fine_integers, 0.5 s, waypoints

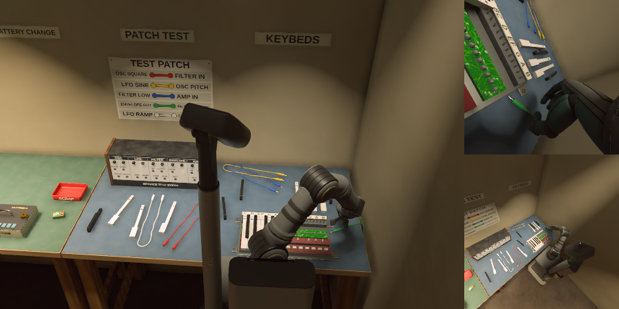R 387 -304 54, 5 -21 -98, 98 19 1, 10, tips 14 23 90, 15 56 92, 5 36 62. Base. Camera -845 55 1244, 81 5 -58, 6 -100 0
38686,-30425,5403,18887,22854,-1966,1022,1418,2316,9040,1458,5554,9185,534,3642,6208,0,0,0

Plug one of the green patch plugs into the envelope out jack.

39073,-29297,24,19600,22410,-2007,1023,1413,2266,9065,1431,5602,9186,534,3644,6220,4,-16,0
